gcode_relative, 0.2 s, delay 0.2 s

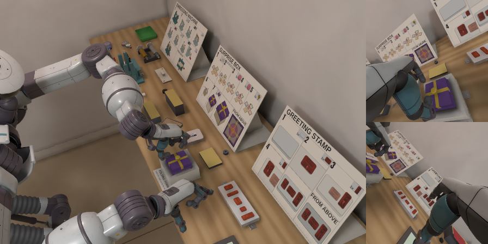R 647 -661 1041, 42 -6 -91, 86 36 37, 83, tips 22 -13 152, 22 125 154, 9 55 92. L 697 -316 962, 5 8 -100, -97 -24 -7, 26, tips 24 -26 133, 25 -89 135, 9 -55 87. Camera 441 -1375 2011, 21 74 -64, 92 -37 -12

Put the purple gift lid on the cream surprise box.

T1 G91 G1 X0.1 Y0.1 Z0.0 A0.0 B0.0 C0.0 S83.7
T2 G91 G1 X-16.8 Y32.9 Z20.8 A-6.2 B-4.8 C0.0 S26.1
